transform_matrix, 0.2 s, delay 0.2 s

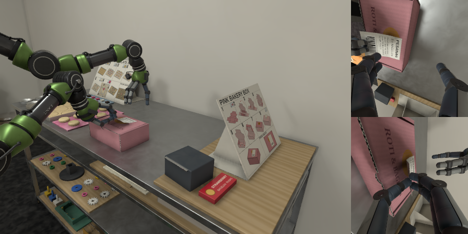R 576 14 120, 85 13 -50, 50 8 86, 0, tips 0 -4 144, 12 7 146, -12 7 146. L 730 48 153, -25 -16 -95, 93 25 -28, 117, tips 0 68 146, 12 -66 147, -12 -66 147. Base. Camera 190 -832 463, 62 70 -35, 76 -65 2
right matrix: -0.152 0.496 0.855 0.576 0.988 0.078 0.131 0.014 -0.002 0.865 -0.502 0.120; gripper: 0.000; thumb: 0.000 -0.004 0.144; index: 0.012 0.007 0.146; middle: -0.012 0.007 0.146
left matrix: -0.281 0.927 -0.250 0.730 0.955 0.245 -0.164 0.048 -0.091 -0.285 -0.954 0.153; gripper: 0.117; thumb: 0.000 0.068 0.146; index: 0.012 -0.066 0.147; middle: -0.012 -0.066 0.147
base: 0.000 0.000 0.000

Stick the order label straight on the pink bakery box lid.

right matrix: -0.153 0.496 0.855 0.576 0.988 0.078 0.131 0.013 -0.002 0.865 -0.502 0.120; thumb: 0.000 0.012 0.136; index: 0.012 -0.012 0.135; middle: -0.012 -0.014 0.134
left matrix: -0.152 0.960 -0.236 0.738 0.988 0.147 -0.037 0.039 -0.001 -0.239 -0.971 0.149; gripper: 0.116
